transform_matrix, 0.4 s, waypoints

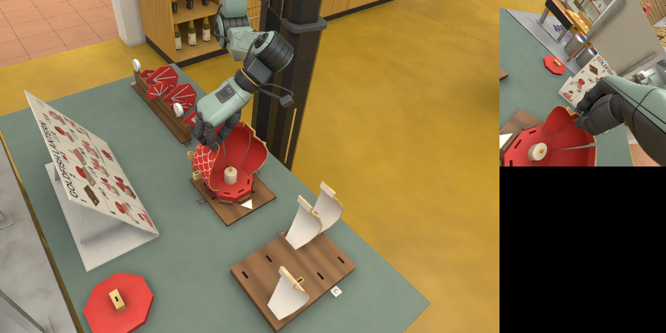R 251 350 982, 12 -15 -98, 97 21 9, 0, tips 19 45 149, 31 64 151, 8 65 150, -13 52 68. Base. Camera 440 966 1584, -29 -62 -73, -93 37 6
matrix: -0.195 0.974 0.119 0.251 0.966 0.212 -0.150 0.350 -0.172 0.086 -0.981 0.982; gripper: 0.000; thumb: 0.019 0.045 0.149; index: 0.031 0.064 0.151; middle: 0.008 0.065 0.150; ring: -0.013 0.052 0.068
base: 0.000 0.000 0.000

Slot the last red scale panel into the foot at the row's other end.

matrix: -0.195 0.973 0.120 0.251 0.966 0.212 -0.150 0.351 -0.171 0.086 -0.981 0.974; gripper: 0.001; thumb: 0.022 0.058 0.145; index: 0.030 0.057 0.148; middle: 0.007 0.061 0.147
